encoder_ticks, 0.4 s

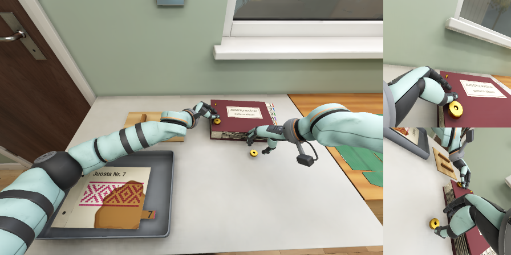R joints 83 92 -75 125 93 -43 24, 501 -229 48, 0 0 -100, 70 71 0, 35, tips 12 15 105, 17 63 105, 3 63 105. L joints 76 30 -58 90 34 -45 129, 638 -108 65, 11 -86 -50, -99 -13 0, 4, tips 17 -28 105, 13 -52 105, 5 -37 62. Torso joints 112. Base. Head -2 31. Camera 246 -3 455, 65 -3 -76, -3 -100 1
2991,3097,1199,3470,3103,1563,2317,35,12,15,105,17,63,105,3,63,105,2915,2392,1383,3070,2430,1533,3513,4,17,-28,105,13,-52,105,5,-37,62,112,0,0,2048,2028,2406

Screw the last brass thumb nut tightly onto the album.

2981,3090,1195,3466,3084,1571,2321,35,12,16,105,18,63,105,3,63,105,2911,2385,1381,3060,2421,1540,3510,8,11,-25,105,13,-52,106,5,-37,62,111,0,0,2048,2028,2406
